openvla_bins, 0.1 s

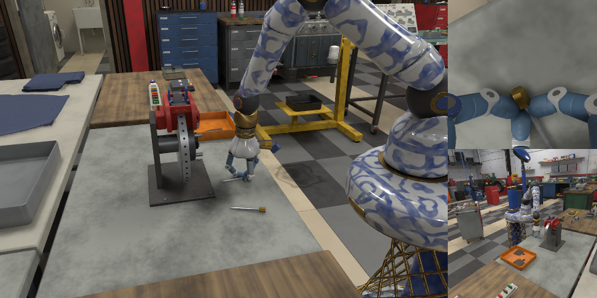R 60 92 1002, -1 89 46, -66 34 -67, 4, tips 0 -12 130, 12 7 131, -4 1 129. Base. Camera 1318, -1 -89 -46

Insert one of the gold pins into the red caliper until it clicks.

128 127 128 128 128 128 0 128 129 128 127 127 128 128 128 128 128 128 128
